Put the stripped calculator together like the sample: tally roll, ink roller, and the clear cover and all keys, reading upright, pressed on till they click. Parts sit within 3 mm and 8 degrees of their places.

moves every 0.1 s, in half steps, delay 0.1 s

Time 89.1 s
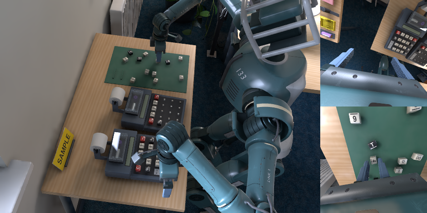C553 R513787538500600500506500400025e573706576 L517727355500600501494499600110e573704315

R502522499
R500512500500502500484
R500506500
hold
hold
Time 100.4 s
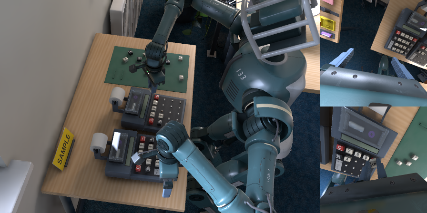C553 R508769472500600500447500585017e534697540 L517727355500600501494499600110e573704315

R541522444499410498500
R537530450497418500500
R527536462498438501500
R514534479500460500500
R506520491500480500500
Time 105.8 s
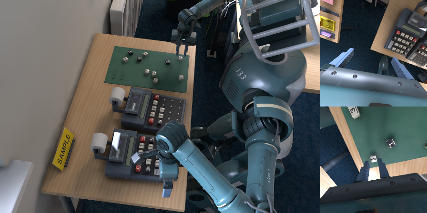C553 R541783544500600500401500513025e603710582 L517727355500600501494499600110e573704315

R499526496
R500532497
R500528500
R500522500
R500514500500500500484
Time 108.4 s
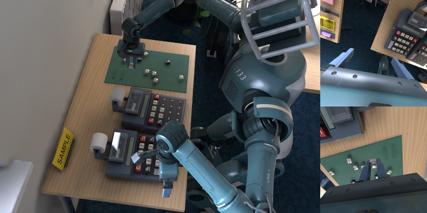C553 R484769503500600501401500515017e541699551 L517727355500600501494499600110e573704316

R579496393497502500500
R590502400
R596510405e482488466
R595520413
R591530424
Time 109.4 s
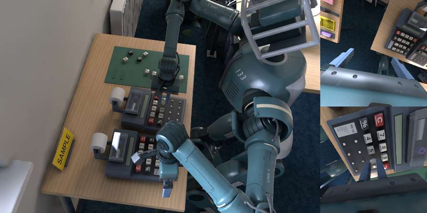C553 R520778466500600500401500516017e532699535 L517727355500600501494499600110e573704316

hold
hold
hold
R498500501
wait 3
R500512497500502500500 Le504490499
R502522496
R503524498
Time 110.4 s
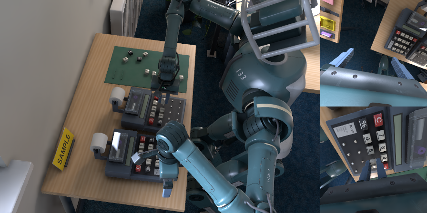C553 R519779466500600500401500517017e532699535 L517727355500600501494499600110e573704315

R502520499
R500514500
R500516500
R500520500
R500520500
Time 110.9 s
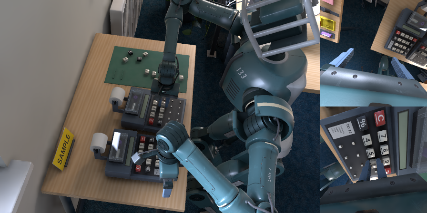C553 R520784465500600500401500517017e531702534 L517727355500600501494499600110e574703315

hold
R500516500
R500506500
R500498500
R500494500
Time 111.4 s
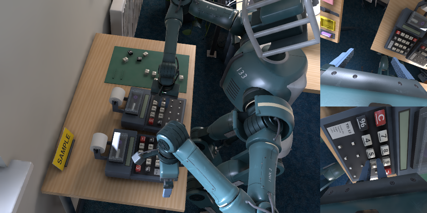C553 R520784465500600500401500517017e531702534 L517727355500600501494499600110e574703315

hold
hold
R500500500
hold
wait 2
R500500500500500500510
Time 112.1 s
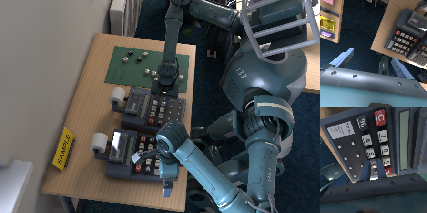C553 R520784465500600500401500517017e531702534 L517727355500600501494499600110e574703315

R500500500500500500508
hold
hold
R500498500
R500480503500504500500
R496456508500510500500
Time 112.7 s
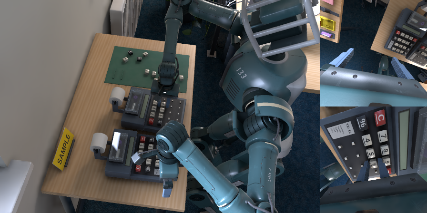C553 R520784465500600500402500518025e531702534 L517727355500600501494499600110e574703315

R480448537500528500500
R462454576500552500500
R450470603500572500500
R445486614500584500500
R447498613500590500500e547498562
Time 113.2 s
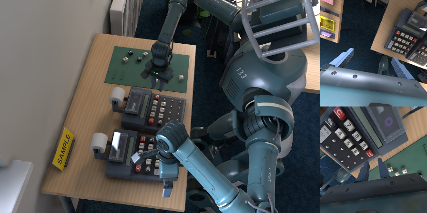C553 R511773483500600500418500558025e538696547 L517727355500600501494499600110e574703315

R447502610501590502500e541498547
R448504604503590500500e533504538
R451506602502590499500e528508531
R451508602500590500500e524506525
R450510603501590502500
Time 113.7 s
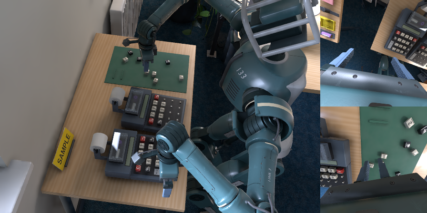C553 R497773511500600500490500600025e549697560 L517727355500600501494499600110e574703315

R449512606501590502500
R447514610503588500500
R447520610503582500500
R449526606501574502500
R461530582501554502500
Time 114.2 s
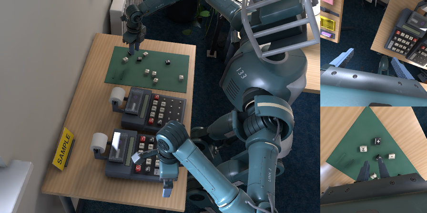C553 R483778540500600500566500575025e552701563 L517727355500600501494499600110e574703315

R475532549501532502500
R486524521501514502500
R495510506
hold
R502498499500500500500
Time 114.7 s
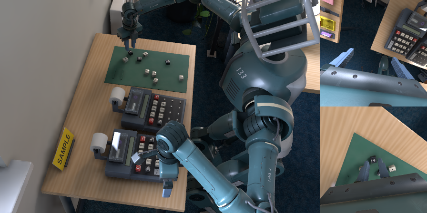C553 R478783550500600500581500559025e549706561 L517727355500600501494499600110e574703315

R500500500
R500510497
R501522494
R500528497
R500530500
R500524500
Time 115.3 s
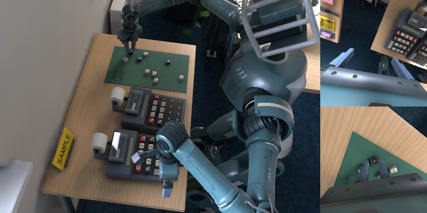C553 R479787550500600500581500559025e548707561 L517727355500600501494499600110e574703315

R499516498500502500484
hold
R502502499
hold
hold
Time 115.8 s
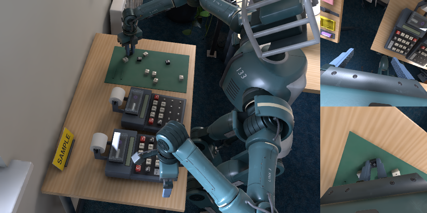C553 R478791549500600500581500558018e548709560 L517727355500600501494499600110e574703315

R500498500
R500496500500498500500
R502480496500492500500
R506462488500484500500
R522452459500464500500e514464512
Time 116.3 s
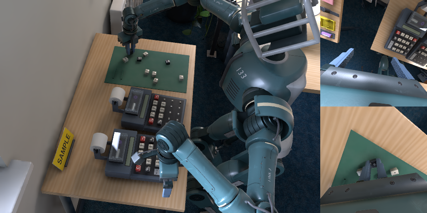C553 R479788549500600500579500562017e548708560 L517727355500600501494499600110e574703315

R539452428500442500500
R550460410500424500500
R554470402499416498500
R553480405499414498500
R550484407499412498500
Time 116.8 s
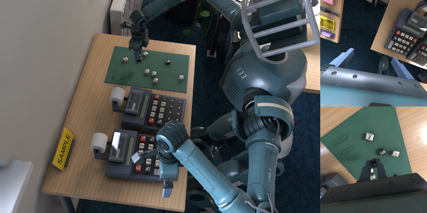C553 R490777528499600500528500596017e553700564 L517727355500600501494499600110e574703315

R550488410499412498500e488486487
R548490411499412498500
R548492411499414498500
R550492410499414498500
R550494407499414498500
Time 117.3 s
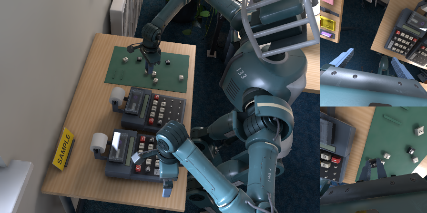C553 R504774504500600500448500586017e549697560 L517727355500600501494499600110e574703315

R552494403499414498500e463492458
R555500401500418500500e459490448
R554508402500426500500e455498441
R542518423499444498500e463506448
R527524452499466498500
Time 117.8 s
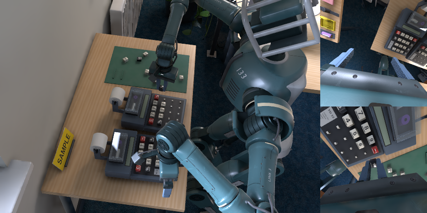C553 R518775478500600501404500527017e539696548 L517727355500600501494499600110e574703315

R513520478499484498500
hold
hold
hold
R500510500
